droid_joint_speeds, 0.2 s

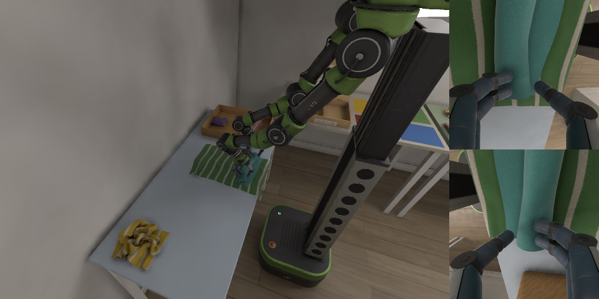R joints -17 18 45 15 -113 17, 391 -89 851, -21 0 -98, 98 0 -21, 27, tips 0 -22 146, 12 22 147, -12 22 147. L joints -16 21 40 13 -112 15, 404 96 850, -21 0 -98, -98 0 21, 29, tips 0 22 145, 12 -24 146, -12 -24 146. Torso joints 844. Base. Camera 212 902 1760, 27 -70 -66, -93 -36 0

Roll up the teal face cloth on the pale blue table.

[0.03, 0.16, -0.28, 0.00, 0.02, -0.05, 0.86, 0.000, 0.015, 0.000, 0.000, -0.014, 0.000, 0.000, -0.014, 0.000, -0.01, 0.15, -0.27, -0.01, 0.05, 0.00, 0.84, 0.000, -0.015, 0.000, 0.000, 0.011, 0.000, 0.000, 0.012, 0.000, 0.000, 0.000, 0.000, 0.00]
